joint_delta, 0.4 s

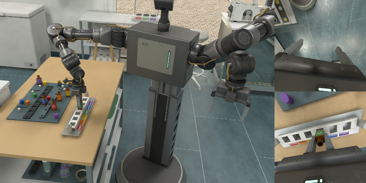R joints 90 74 -120 137 -68 -21 37, 286 -415 88, -1 0 -100, -93 -37 1, 27. L joints -20 137 25 110 -69 39 137, 436 437 421, 0 0 -100, 0 100 0, 110. Torso joints 791. Base. Camera 1307 474 990, -77 -37 -52, -46 89 4

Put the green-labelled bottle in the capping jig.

R494501499496506496493491 B500500500
